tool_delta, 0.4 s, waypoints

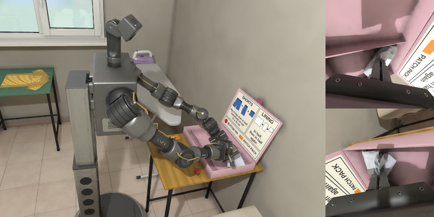R 520 993 1068, 50 79 36, -78 59 -21, 4. L 492 985 1142, 61 78 -14, 79 -58 20, 3. Base. Camera 1049, 5 53 85, 100 -9 0

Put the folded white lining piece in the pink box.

R502529501487500503502 L498471502512500496497 B500500500
